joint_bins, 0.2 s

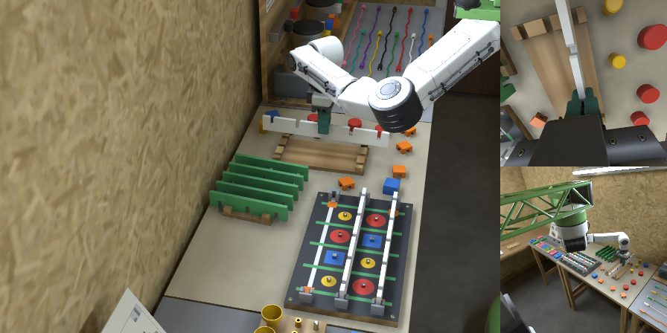R joints -53 64 96 99 -64 -88 -45, 759 -17 79, 0 0 -100, -4 -100 0, 9. Torso joints 553. Base. Camera 474 1520 1081, 25 -77 -59, -96 -28 -4

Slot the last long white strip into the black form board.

114 135 131 134 122 129 158 0 128 128 128 128
